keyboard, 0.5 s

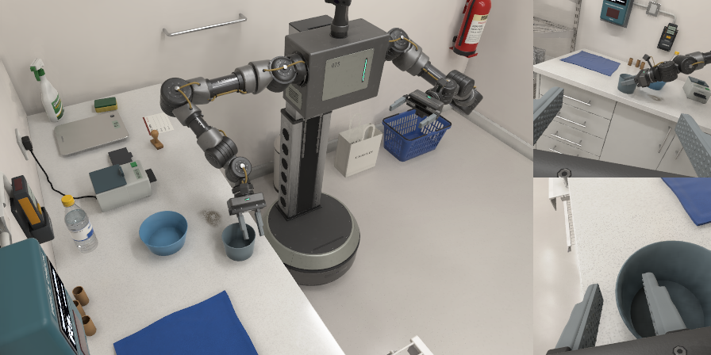R -37 1003 834, 24 58 -78, -93 -10 -36, 40. L 472 791 1169, -77 7 -63, -64 -4 77, 110. Camera 1066, 0 68 74, 100 0 0

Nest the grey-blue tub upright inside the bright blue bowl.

R> f2 x40
